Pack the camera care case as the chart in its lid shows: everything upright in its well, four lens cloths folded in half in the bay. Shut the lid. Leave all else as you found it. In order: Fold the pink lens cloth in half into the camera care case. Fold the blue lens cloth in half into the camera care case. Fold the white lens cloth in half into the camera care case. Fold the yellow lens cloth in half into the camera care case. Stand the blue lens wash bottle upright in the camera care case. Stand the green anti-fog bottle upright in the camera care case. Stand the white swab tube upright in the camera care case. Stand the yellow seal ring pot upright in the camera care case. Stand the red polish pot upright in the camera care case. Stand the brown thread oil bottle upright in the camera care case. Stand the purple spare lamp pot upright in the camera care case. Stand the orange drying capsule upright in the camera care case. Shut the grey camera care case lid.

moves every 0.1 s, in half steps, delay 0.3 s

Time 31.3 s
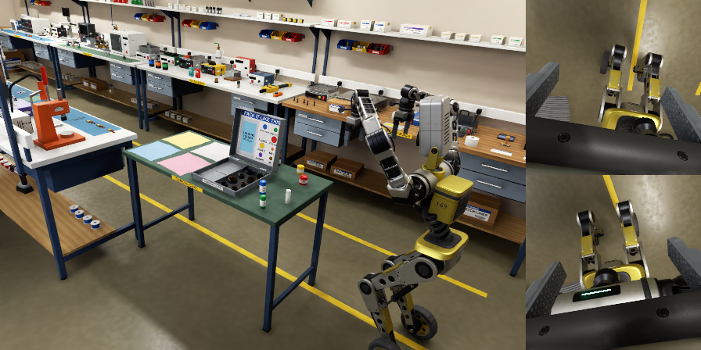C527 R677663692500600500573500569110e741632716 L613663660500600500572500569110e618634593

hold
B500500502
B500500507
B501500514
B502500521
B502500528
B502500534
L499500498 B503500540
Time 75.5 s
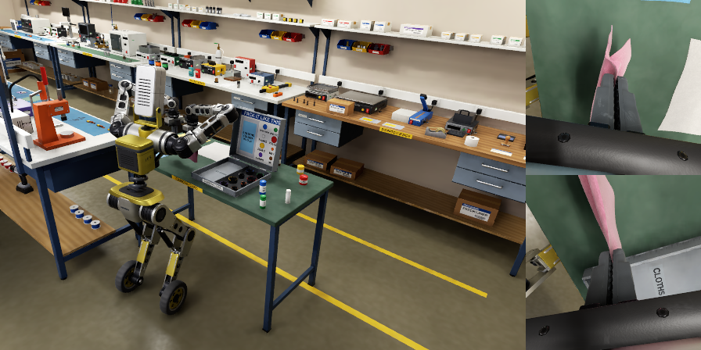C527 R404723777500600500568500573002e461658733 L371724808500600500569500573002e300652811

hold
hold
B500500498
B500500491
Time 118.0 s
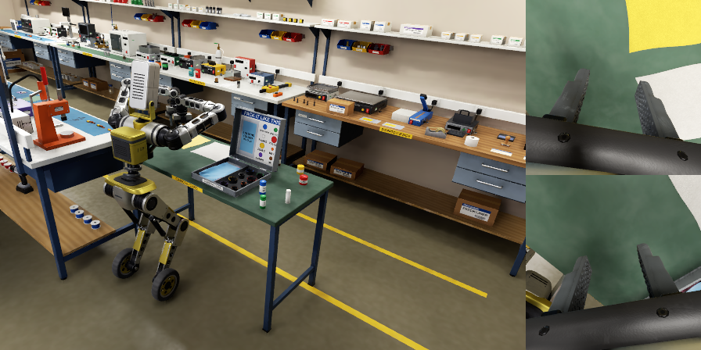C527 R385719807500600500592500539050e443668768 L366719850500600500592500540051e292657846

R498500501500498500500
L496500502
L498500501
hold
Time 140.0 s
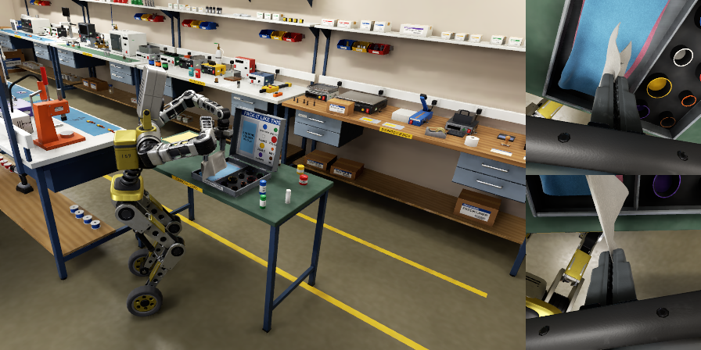C527 R431723721498600495590500457002e440671652 L450723762498600495590500457003e396662811

R517500508500506500500 L525500506500504500500
R531500515500510500500 L542500510500508500500
R540500521502512499500 L558500511502512499500
R548500524502514499500 L569502512502516499500
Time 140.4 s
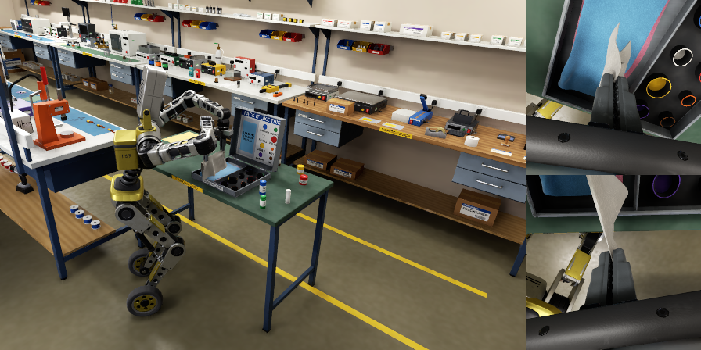C527 R431723721498600495590500456002e440671652 L451723762498600495590500456003e397662810

R554500526502516499500 L575500514502516499500
R552500527502516499500 L573500515501514497500
R546500525500514500500 L566500514501514497500
R538498520499510498500 L551500512502512499500
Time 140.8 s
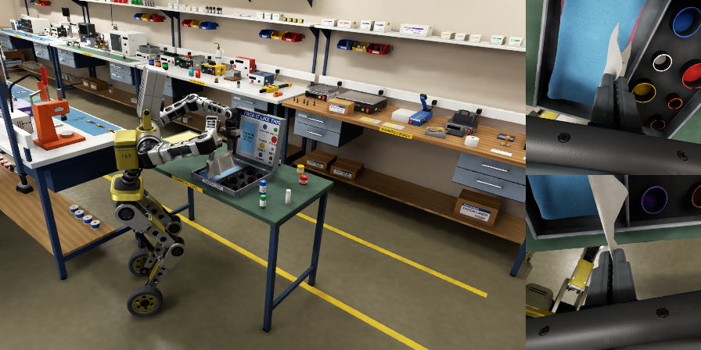C527 R440723726498600496586500449002e441672656 L463723764497600496586500449003e403667804

R528500514501508497500 L538500507502508499500
R514504507 L521504503501504497500
R503510503e499496503 L505510502
R497520503499500498500 L498520505498500496500
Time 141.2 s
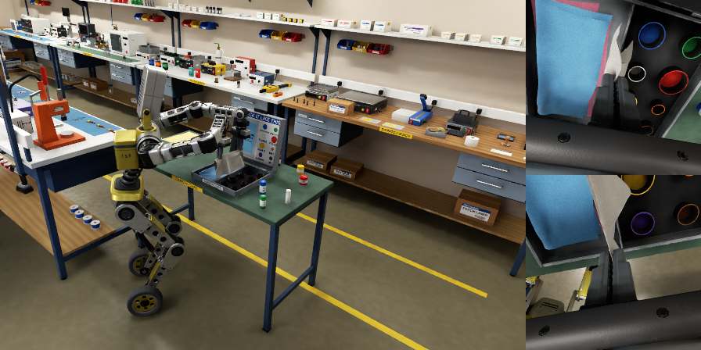C527 R450723731497600496580500440002e442673661 L476723767497600497580501440003e410673791

R495528504498500496500 L496528506498500496500e494498529
R494530505496500495500 L495530504498500495500e493496532
R492526506495500494500 L494526505497500493500
R483522512494500492500 L486522513493498490500
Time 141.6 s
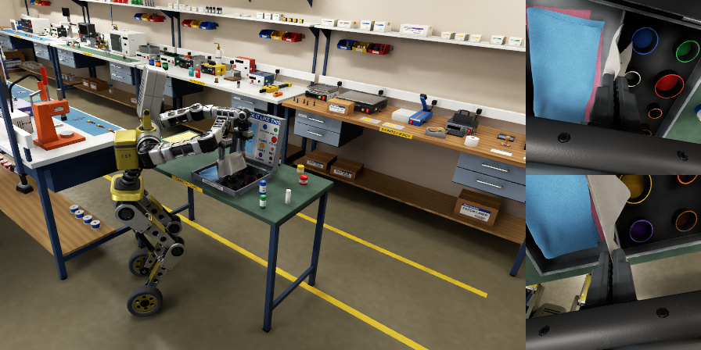C527 R451725732498600497579499438002e442673662 L479725768498600496579499438003e411676790

R479518516491500489500 L480518518490498487500
R475516518489500485500 L474516520487500486500
R472518521488500483500 L472516521487500486500
R471520522489500485500 L471520522489500485500
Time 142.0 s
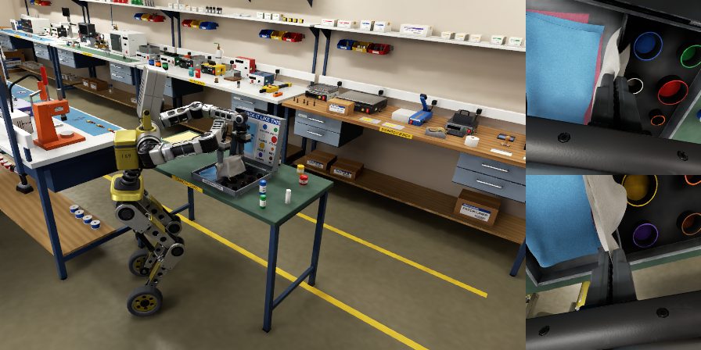C527 R450730733502600494579494439002e443674665 L477731769502600494579495438003e408675799

R471524522489500485500 L471522524489500485500
R469524523489500485500 L470526525490500487500
R469526523490500487500 L470528525490500487500
R471526522491500489500 L471526524490500487500e458510548
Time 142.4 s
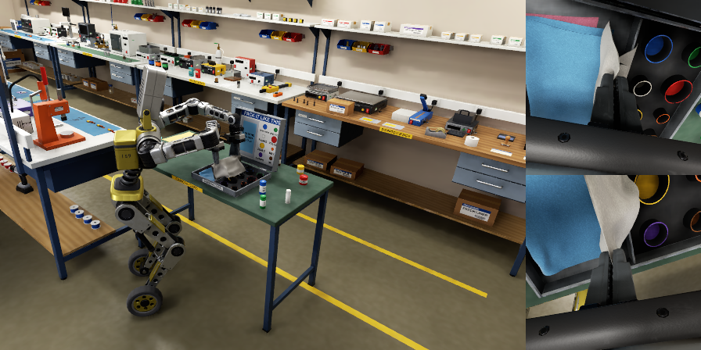C527 R443735738514598485577479440002e442672675 L471735774514598485577479440003e399675815

R472526521491500489500 L472524521491500489500
R474526520491500491500 L474524520492500488500
R474528520491500491500 L474530520493500490500
R474528520493500490500 L476530520491500491500
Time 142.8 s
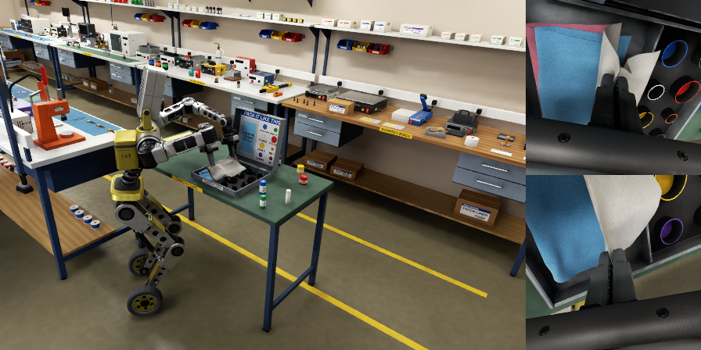C527 R437741743524594477574467442002e440673687 L464741779524594477575467442003e390677828

R475528518493500490500 L475528518491500491500
R477526517493500490500 L477526517493500490500
R481524515494500492500 L481524515494500492500
R485518511496500495500e483502530 L486518513496500495500
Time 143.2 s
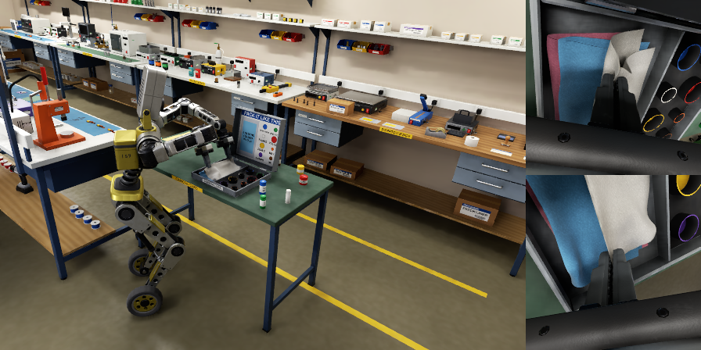C527 R431747748531590471571457444002e437675699 L459747783531590471572457445003e381681836

R490512507497500497500e489500518 L491512509497500497500
hold
hold
hold
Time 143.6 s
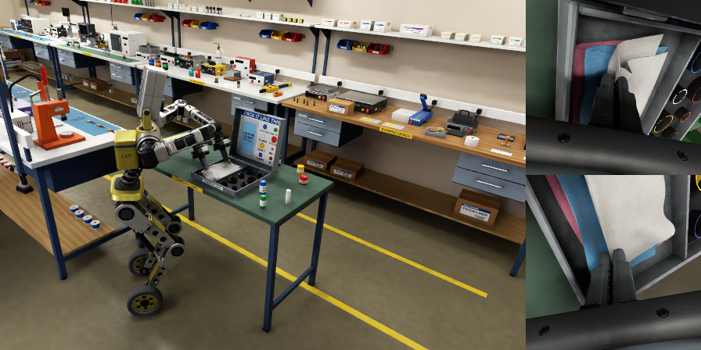C527 R427751751536587467569451446002e433677707 L455751786536587467569451447003e375685840

hold
R505492498501500502500 L505492496503500501500
R509484491502500504500 L511484491503500503500
R519472483501502508500 L519472485502502505500
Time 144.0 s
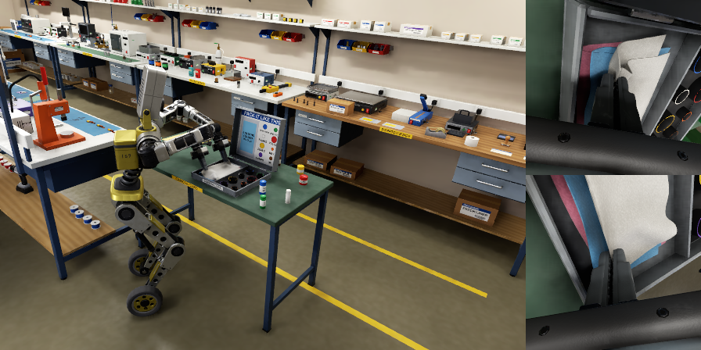C527 R426752751537587466568450447002e432678708 L454753787537587466569450447003e374686841

R525464478502504510500 L524464480504502509500
R529460476503504512500 L529458476507500510500
R528460474503502512500 L530458473507500510500e543468463
R528460474500502511500 L530462475504500509500
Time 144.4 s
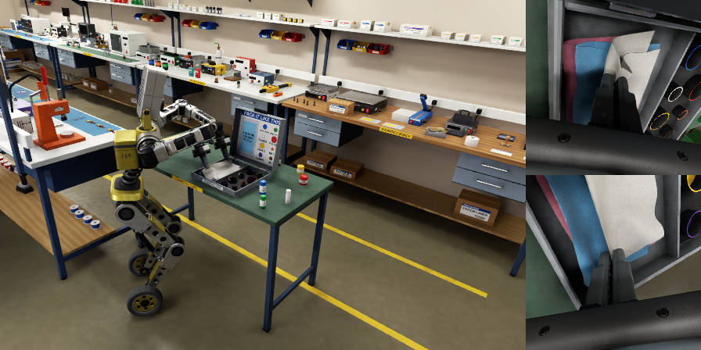C527 R429749750534588467570453446002e434676704 L456749785535588467569452446003e377684839

R529462476500502511500 L529462478504500509500
R529462476500502511500 L529462478504502509500
R529462476500502511500 L529462476504502509500
R529466476500502511500 L528466474503500507500
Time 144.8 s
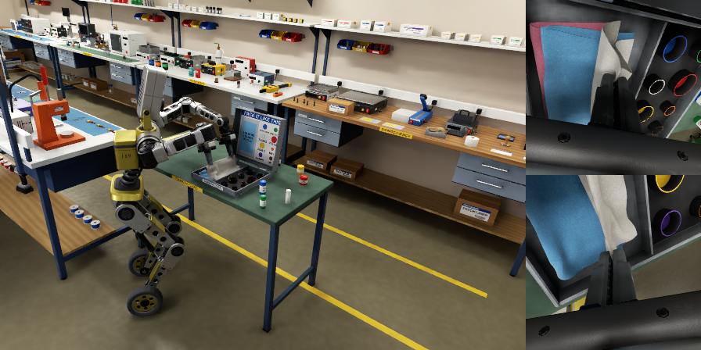C527 R435740744526591468572460444002e438672694 L462740780528592471573460444003e386678832

R530470475500502511500 L530468475503500507500
R530474473500502509500 L530474475502502505500
R530476473498502505500e501488473 L530478473502502504500
R531478473498502505500e499486474 L532482474502500504500
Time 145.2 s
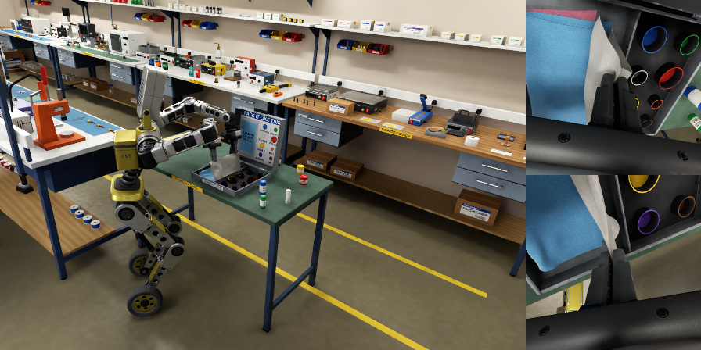C527 R442731738517594469575467442002e440670685 L469731774521594474575467442003e393675823

R533480472498502505500e497484475 L534482474502500504500
R531486473498502505500e494480481 L531484473
R529486476e494482483 L529484476501500502500
R521488484499502503500 L521488484
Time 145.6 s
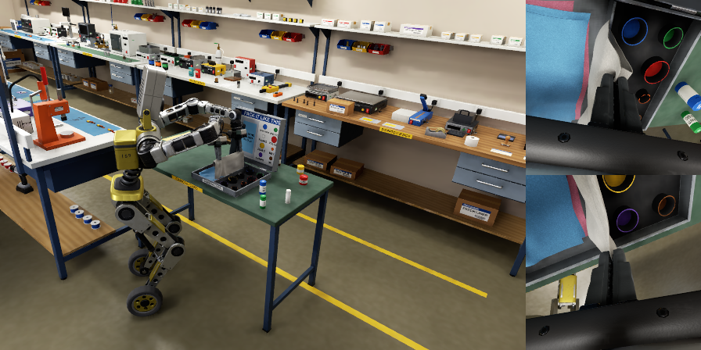C527 R449726733512594468576471441002e440668679 L476727768517595475575471441003e401674813

R515492489 L515494489
R506498493498500501500 L508498494500500500500
hold
R500500500
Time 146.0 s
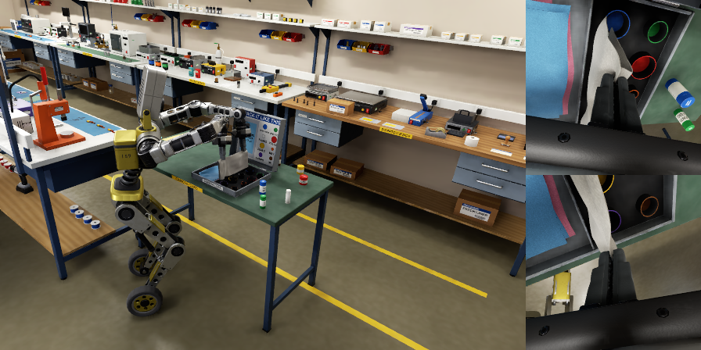C527 R454724728508594467576473441002e440665675 L482724763515596475576473441003e406674804

hold
hold
hold
hold
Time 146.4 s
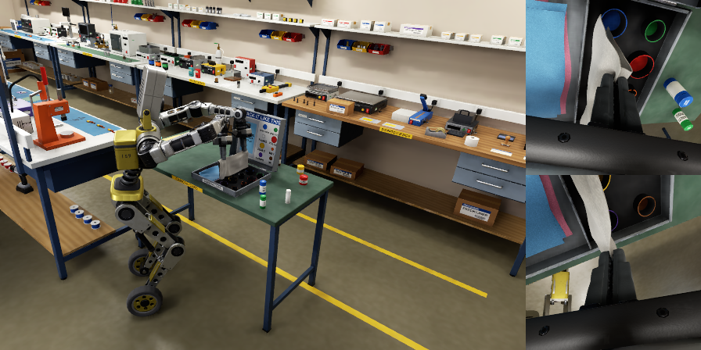C527 R455723727509594467576472441002e440665674 L482723763515596475576473441003e407675802

hold
hold
hold
hold
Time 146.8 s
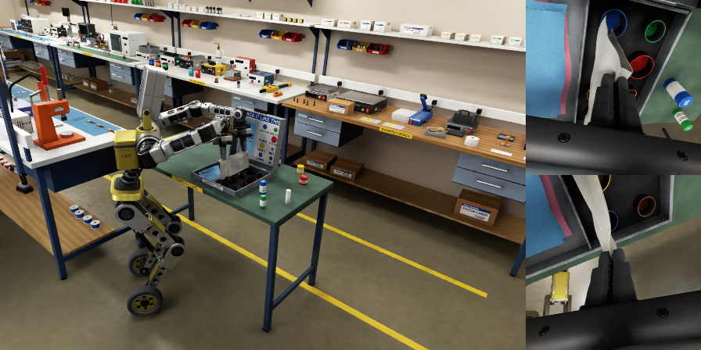C527 R455723727509594467576472441002e440665675 L482723763515596475576472441003e407675802

hold
hold
hold
hold
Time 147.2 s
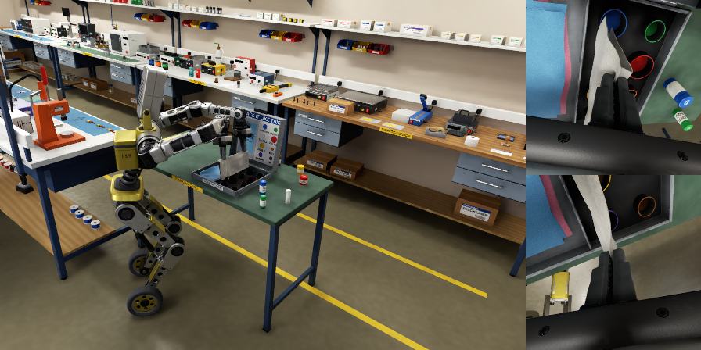C527 R455723728509594467576472441002e440665675 L482723763515596475576472441003e407675802

hold
hold
hold
hold
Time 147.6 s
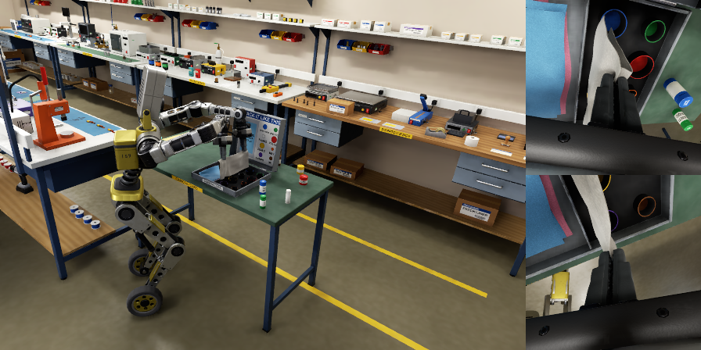C527 R455723728509594467576472441002e440665675 L482723763515596475576472441003e407675802

hold
hold
hold
hold
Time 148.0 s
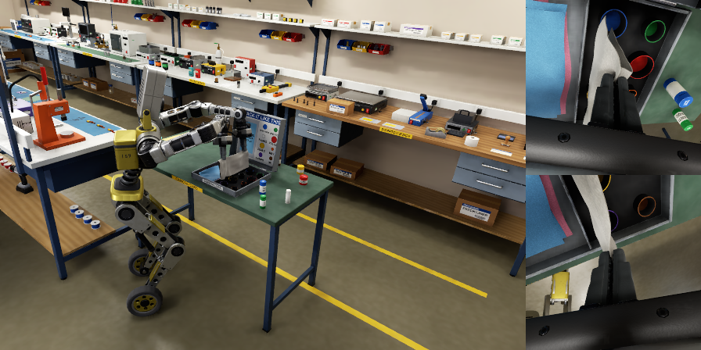C527 R455723728509594467576472441002e440665675 L482723763515596475576472441003e407675802

hold
R499506503 L499506503
R497514503 L498514505
R496522506 L495522509
R493526510 L493526510
R490528511 L490526511
R486526513 L486526513499500498500e489500525
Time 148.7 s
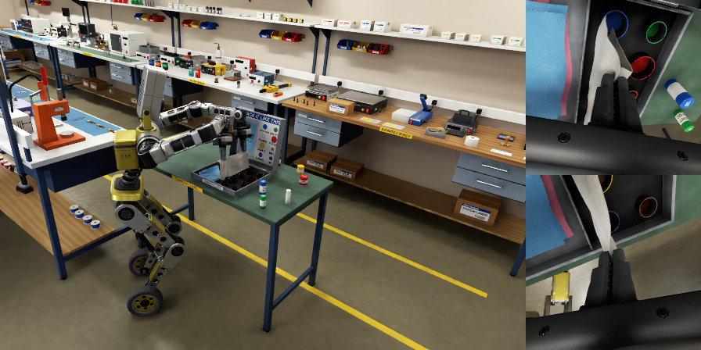C527 R454725728509594467576472441002e440666675 L482725763515596475576472441003e406675803

R481522515499500498500 L479524516498500496500
R474522520498500496500 L476520520497500497500
R471522522496500495500 L472520521496500495500
R471522522496500495500 L471522522496500495500
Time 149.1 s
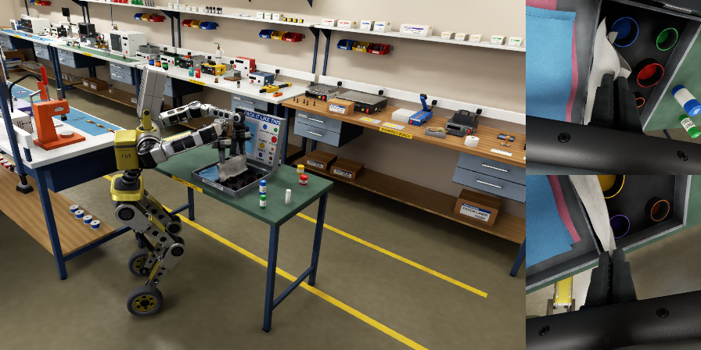C527 R453731730509594467576472441002e441669677 L480731766516596475576472441003e405677807

R471520522496500495500 L471520522496500495500
R472520521496500495500 L472520521496500495500
R472520521496500495500 L472520521496500495500
R472520521498500495500 L471520524496500495500
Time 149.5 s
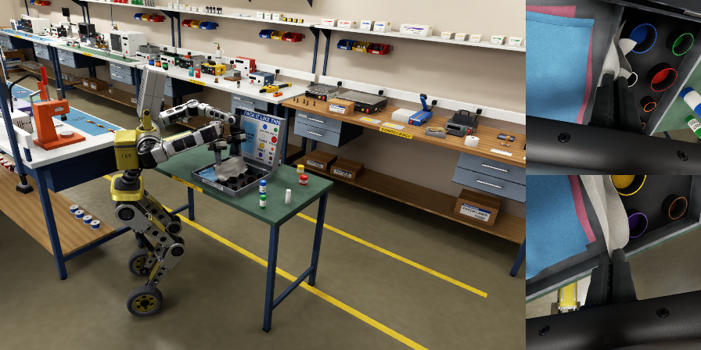C527 R446735735512593464575468442002e440670684 L474735770519594472575468442003e399678817

R472520521498500495500e488500536 L473520523496500495500
R472520521496500495500 L472520521496500495500
R474518520496500495500 L474520520498500495500
R476520520496500495500 L474520520498500495500
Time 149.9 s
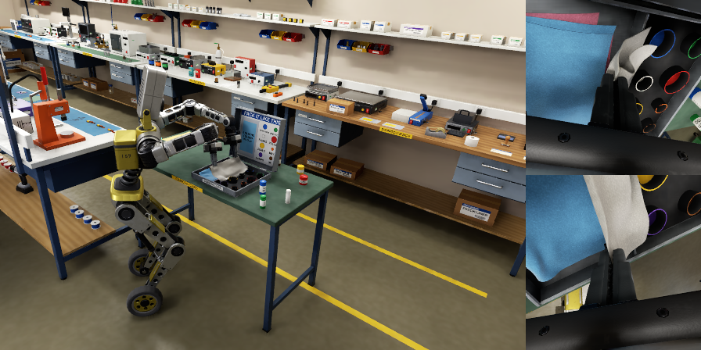C527 R441739739515591462574464443002e439672691 L469739774522593469574464443003e392680826

R474520520495500494500 L474520520495500494500
R472522521495500494500 L474522520495500494500e466508526
R472522521495500494500 L474524520496500495500
R475522518498500495500 L475522518496500495500
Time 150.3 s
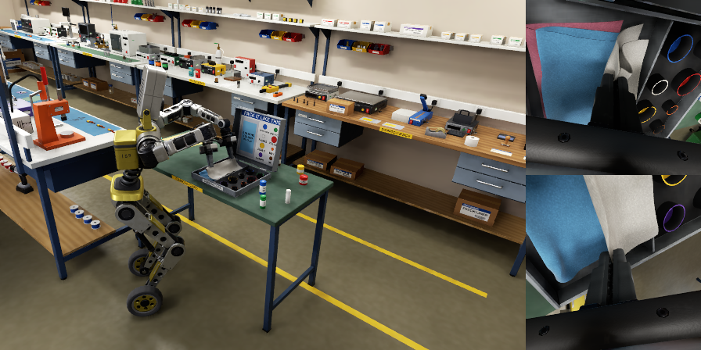C527 R435744744519589459572459444002e436673699 L462744779526591467572459444003e386682833

R477520517498500495500 L475520518496500495500
R481518515496500495500 L479518516496500495500
R485514511497500497500 L486514513
R492508506499500498500 L493508508498500496500
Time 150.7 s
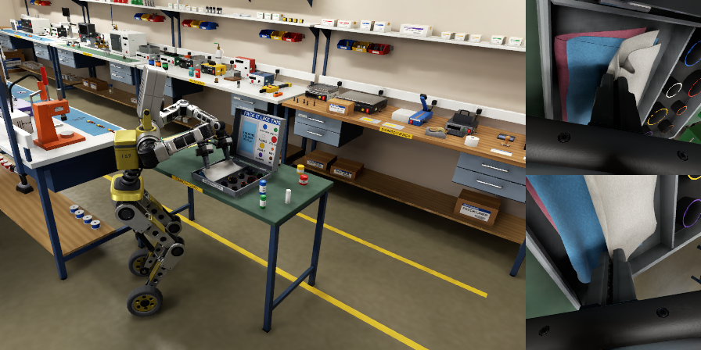C527 R429749749523587456570453446002e432676707 L457749784530588463570453446003e378685838

R497504503499500498500 L496504502499500498500
L498502501
hold
hold
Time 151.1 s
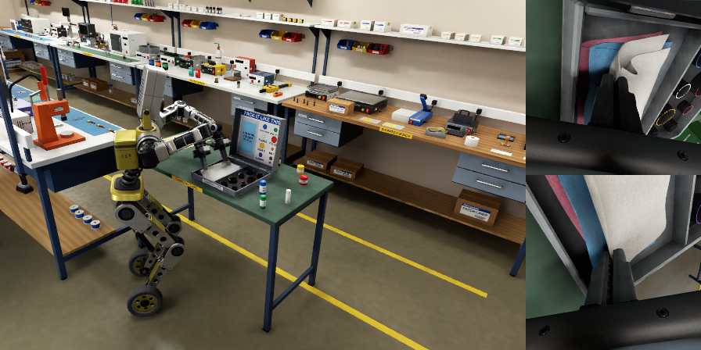C527 R426752751525585454568450447002e430678712 L453752787533586461568450447003e374687841

R499500498500500500507 L500500500500500500507
R498500496500500500517 L501500502500500500517
L503500503
R497498499 L502498504
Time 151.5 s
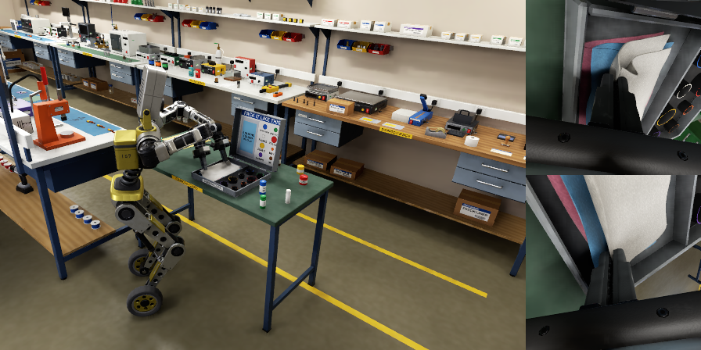C527 R426752751526585453568450447002e429679712 L453752787533586461568450447003e373687841

R493492503 L496492506
R488482508500500500504 L491482509500500500503
R483470512 L483470512
R482462515 L481462515
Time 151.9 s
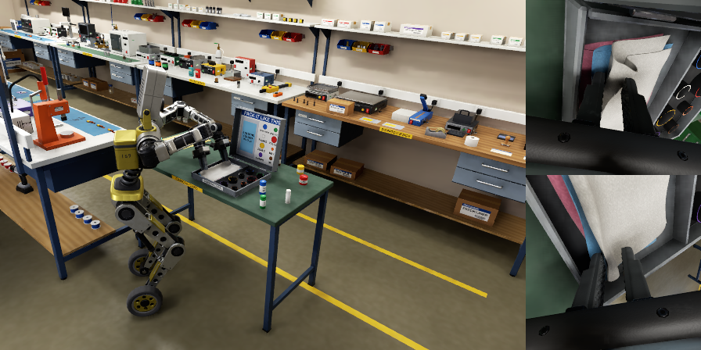C527 R425752751526585453568450447019e430678712 L453752787533586461569450447020e373687841

R483460512 L485458511
R490462507500498500504 L490462507500500500505
R498466496503496503500e501474487 L494466501503496503500
R504468489507492506504 L492466497507492506504e500474496
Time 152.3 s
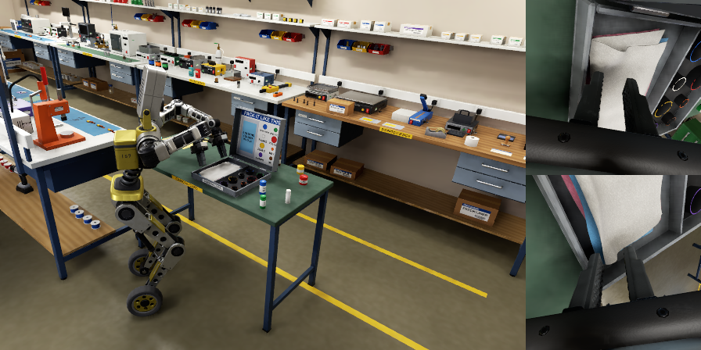C527 R422745754526585454568450447023e428676713 L450745790533586461568450447023e369686843

R505466482510486508500 L492466493509488509500e507464490
R507464477513482509505 L490466492510484513505
R510466474517480512500 L486466489513480514500
R512466473517478514505 L483466488516478515504
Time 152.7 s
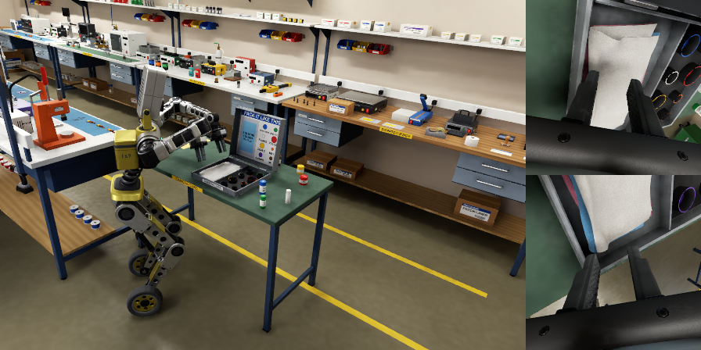C527 R421737753526587458572454448031e428671711 L448737790532588465572454448032e367682843

R513466470518476516500 L481466487515478519500
R512468468519474518504 L480468485514476520504
R512470468517474519500 L481470482514476520500
R513472470515476519503 L479472483514478520504
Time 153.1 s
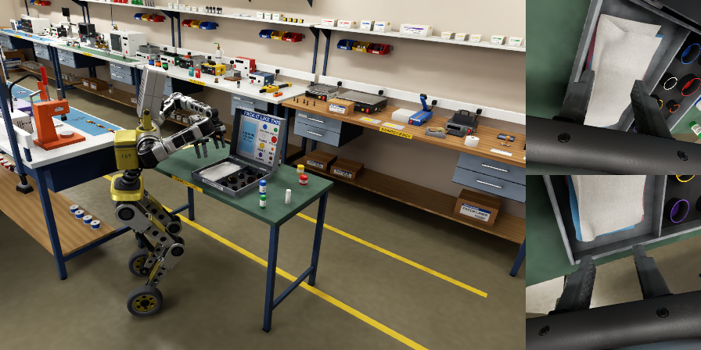C527 R423730747523594473584467456041e434666697 L445730788526594479584467456041e370674840

R514474474515478519500 L482474484512478521500
R513478476513480518503 L482476484509480520500
R510482478509484516500 L484480485508484518500
R508484483508486514500 L486484489507486515503
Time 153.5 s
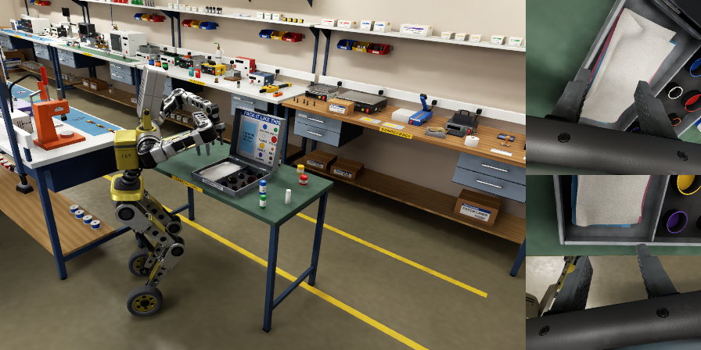C527 R426724741514598488593483468048e440667679 L441724785515598491593482468049e375665834

R506488489507490510500 L490490492504490509500
R504494494502494505500 L495494494502494505500e505486487
R501498497501496502500
L500498500
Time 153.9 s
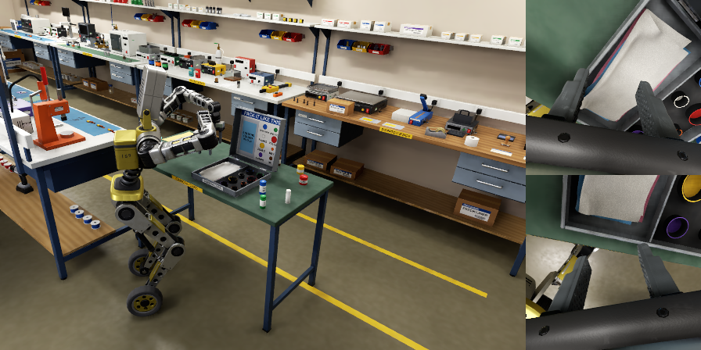C527 R428719736502600499598498481051e442670667 L437719781502600499598498481052e380660828

hold
hold
hold
B499500503
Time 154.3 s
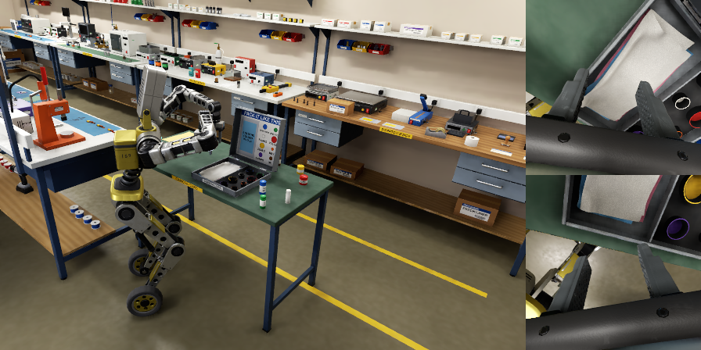C527 R428719735500600500599500483051e442671665 L437718781500600500598500483052e380659826

B497500510
B496500518
B495500525
B494500531
B492500537
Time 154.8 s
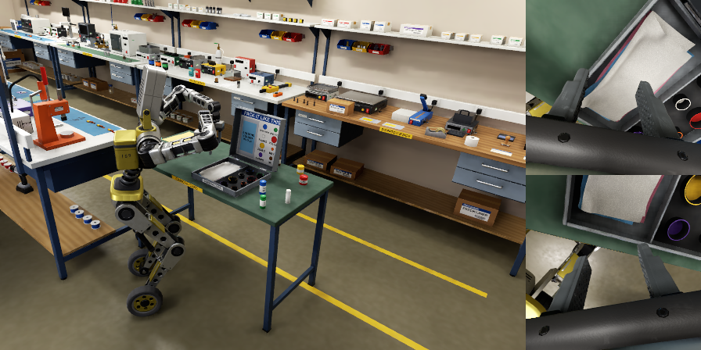C527 R428719736500600500599500484051e442671666 L435718782500600500599500484052e379659826

L498500501 B490500544
B489499550
B489499556
R501500502 L500500500 B488499561
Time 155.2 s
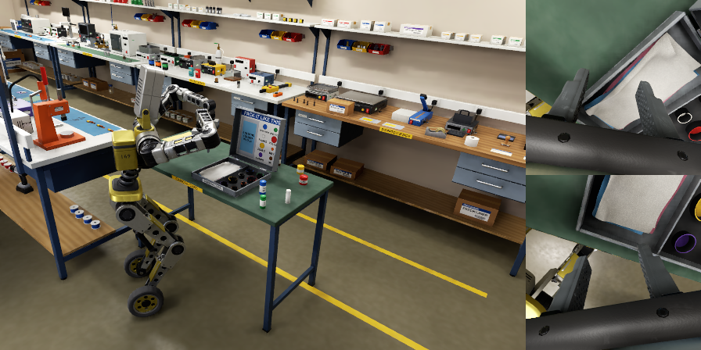C527 R423719743500600500600500493051e444671674 L427718789500600500600500493052e366659828

B486499566
L498500501 B485499570
L498500501501498502500 B485499573
B484499577
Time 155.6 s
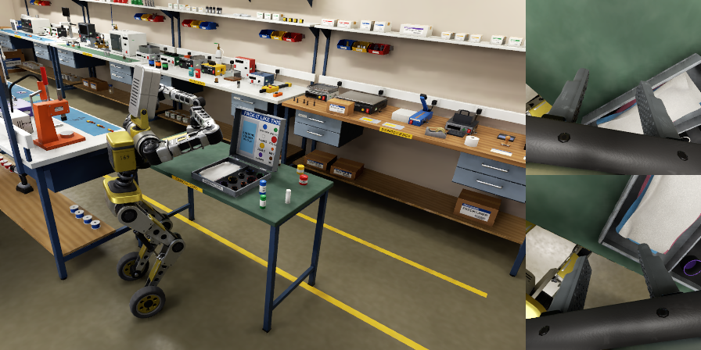C527 R414719754500600500599500510051e445671690 L409718800500600500600500510052e342659829

L500500500500500500500 B484499580
B483499581
B483499582
B483499584
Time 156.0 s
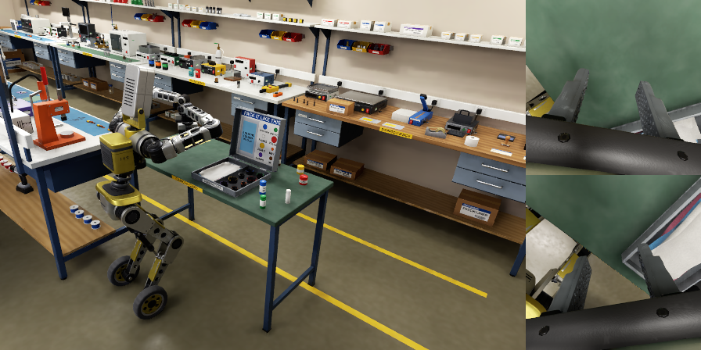C527 R398719766500600500595500532051e443671711 L383719810500600500595500532052e312659823

B483498584
B482498583
B483499582
B484499581
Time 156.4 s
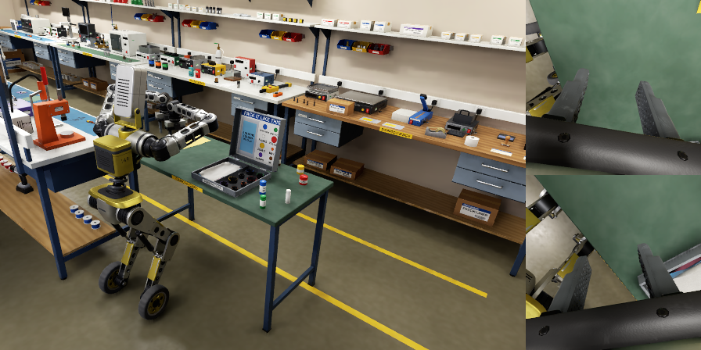C527 R377719775500600500584500554051e435671733 L352718814500600500584500555052e280659809

B484499578
B484499575
B485499572
B486499568
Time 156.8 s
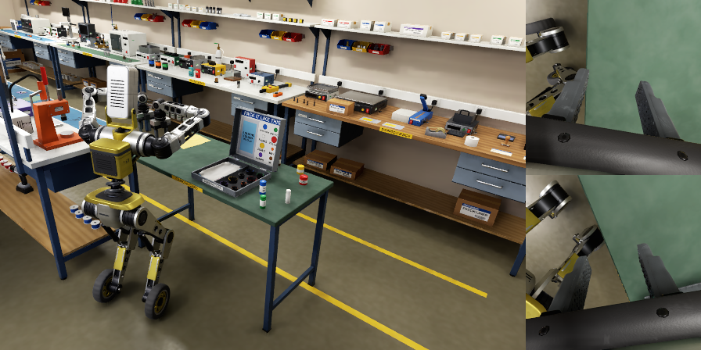C527 R355719779500600500568500574051e421671752 L321718810500600500568500574052e252659787

B487499563
B488499558
B489500553
L503500501 B490500547
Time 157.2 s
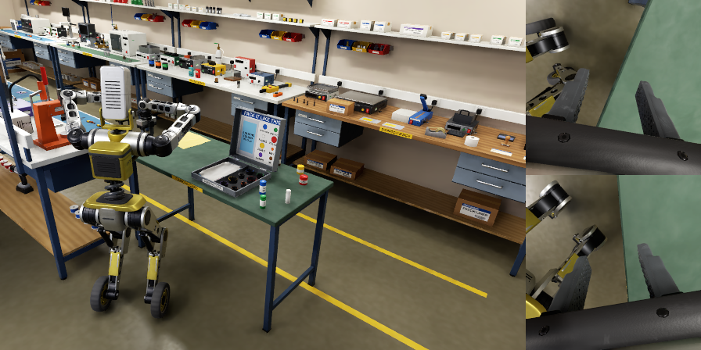C527 R335719777500600500550500587051e406671765 L295718800500600500550500587052e233659763

B491500541
R502500499 B493499535
B495500528
B496500520
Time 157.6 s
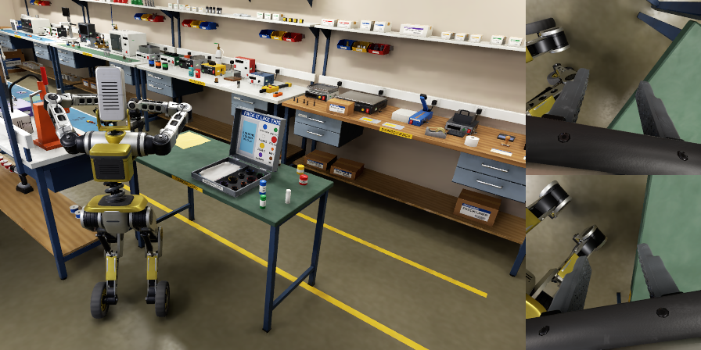C527 R321719773500600500535500594051e393671773 L278718789500600500535500594052e223659742

B497500513
R503500501 L503500501 B499500507
B504500502
B515500500
